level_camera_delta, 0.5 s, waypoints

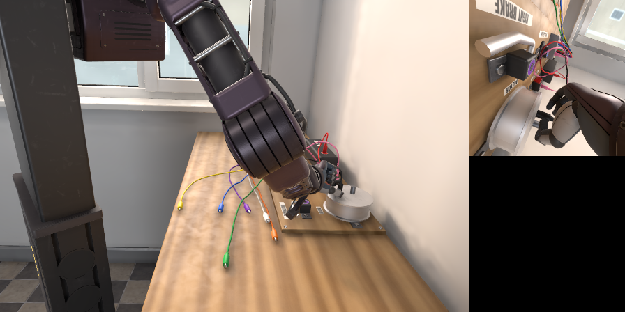R 274 341 686, 90 41 14, -11 -10 99, 11, tips 14 23 91, 14 56 92, 5 37 64, -8 34 55, -18 33 50. Base. Camera 420, 1 36 93, 100 -3 0

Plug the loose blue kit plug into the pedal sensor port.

R434465492480482518499i500500500m501500500r500500500l500500500
